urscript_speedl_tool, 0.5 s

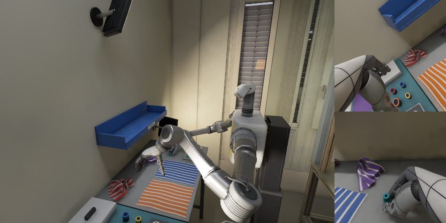R 22 812 1477, -27 75 -61, -93 -4 37, 8, tips 16 33 135, 17 67 136, 7 47 80, -11 43 72. L -80 516 782, 0 100 0, 95 0 -32, 104, tips 9 10 133, 25 -112 135, 7 -113 135, -11 -113 131. Base. Camera 831, 0 28 96, 100 1 0

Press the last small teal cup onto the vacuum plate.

speedl(in_tool([0.000, 0.000, 0.000, 0.00, 0.00, 0.00]), a=5) # right
rq_move(255) # right
set_thumb([0.002, 0.022, -0.005]) # right
set_index([0.003, -0.017, -0.005]) # right
set_middle([0.001, 0.000, -0.013]) # right
set_ring([0.000, 0.000, -0.009]) # right
speedl(in_tool([0.000, 0.000, 0.000, 0.00, 0.00, 0.00]), a=5) # left
rq_move(0) # left
set_thumb([0.000, 0.000, 0.000]) # left
set_index([0.000, 0.000, 0.000]) # left
set_middle([0.000, 0.000, 0.000]) # left
set_ring([0.000, 0.000, 0.000]) # left
set_base([0.000, 0.000, 0.000])
